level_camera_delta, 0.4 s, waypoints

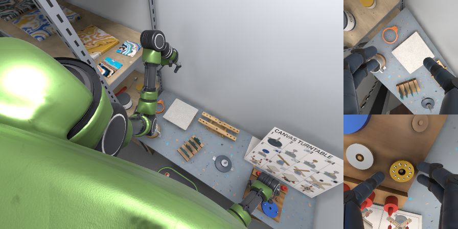R 512 940 6, 0 100 0, -99 0 13, 51, tips 0 -34 145, 12 34 147, -12 34 147. L -24 568 556, -9 98 19, 97 4 22, 74, tips 0 46 145, 12 -45 147, -12 -45 147. Base. Camera 979, 0 89 46, 100 0 0

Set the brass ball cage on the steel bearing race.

R500512500500500500501t500500500i500500500m500500500 L500500500500500500501t500500500i500500500m500500500 B500500500
